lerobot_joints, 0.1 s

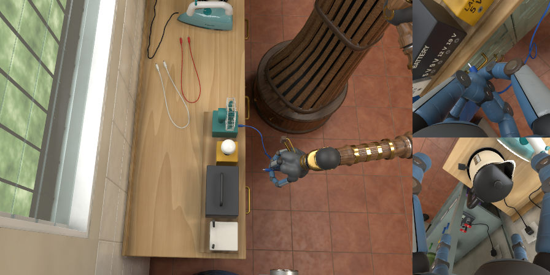R joints -18 104 73 139 -110 -93 -81, 334 -509 345, 5 0 -100, 75 -66 4, 195, tips 0 -110 179, 109 0 179, 0 109 179, -109 0 179. L joints 78 75 -93 102 85 -58 73, 726 417 123, 42 -36 -83, -64 -77 2, 4, tips 0 4 165, -26 0 111, -2 -21 164, 16 0 142. Torso joints 330. Base. Camera 1139 537 1560, -18 -25 -95, -83 56 1
{"right_j1.pos": -18.4, "right_j2.pos": 104.0, "right_j3.pos": 72.6, "right_j4.pos": 138.5, "right_j5.pos": -109.5, "right_j6.pos": -92.6, "right_j7.pos": -81.0, "right_grip.pos": 100, "right_thumb_x.pos": 0.0, "right_thumb_y.pos": -109.6, "right_thumb_z.pos": 178.9, "right_index_x.pos": 109.4, "right_index_y.pos": 0.0, "right_index_z.pos": 179.0, "right_middle_x.pos": 0.0, "right_middle_y.pos": 109.4, "right_middle_z.pos": 179.0, "right_ring_x.pos": -109.4, "right_ring_y.pos": 0.0, "right_ring_z.pos": 179.0, "left_j1.pos": 77.7, "left_j2.pos": 75.4, "left_j3.pos": -93.2, "left_j4.pos": 102.2, "left_j5.pos": 85.3, "left_j6.pos": -57.9, "left_j7.pos": 72.6, "left_grip.pos": 2, "left_thumb_x.pos": 0.0, "left_thumb_y.pos": 3.5, "left_thumb_z.pos": 165.3, "left_index_x.pos": -26.3, "left_index_y.pos": -0.1, "left_index_z.pos": 110.8, "left_middle_x.pos": -1.9, "left_middle_y.pos": -20.5, "left_middle_z.pos": 163.7, "left_ring_x.pos": 16.2, "left_ring_y.pos": 0.0, "left_ring_z.pos": 142.5, "t1.pos": 330.2, "forward.pos": 0.0, "left.pos": 0.0, "turn_left.pos": 0.0}

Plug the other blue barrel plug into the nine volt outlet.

{"right_j1.pos": -18.4, "right_j2.pos": 104.0, "right_j3.pos": 72.6, "right_j4.pos": 138.5, "right_j5.pos": -109.5, "right_j6.pos": -92.6, "right_j7.pos": -81.0, "right_grip.pos": 100, "right_thumb_x.pos": 0.0, "right_thumb_y.pos": -109.6, "right_thumb_z.pos": 178.9, "right_index_x.pos": 109.4, "right_index_y.pos": 0.0, "right_index_z.pos": 179.0, "right_middle_x.pos": 0.0, "right_middle_y.pos": 109.4, "right_middle_z.pos": 179.0, "right_ring_x.pos": -109.4, "right_ring_y.pos": 0.0, "right_ring_z.pos": 179.0, "left_j1.pos": 74.8, "left_j2.pos": 74.4, "left_j3.pos": -93.9, "left_j4.pos": 95.3, "left_j5.pos": 84.6, "left_j6.pos": -55.8, "left_j7.pos": 70.8, "left_grip.pos": 0, "left_thumb_x.pos": 0.0, "left_thumb_y.pos": -8.9, "left_thumb_z.pos": 152.5, "left_index_x.pos": -26.0, "left_index_y.pos": -0.1, "left_index_z.pos": 113.6, "left_middle_x.pos": 0.1, "left_middle_y.pos": -3.3, "left_middle_z.pos": 150.8, "left_ring_x.pos": 23.0, "left_ring_y.pos": 0.0, "left_ring_z.pos": 133.7, "t1.pos": 330.4, "forward.pos": 0.1, "left.pos": -0.1, "turn_left.pos": 0.0}
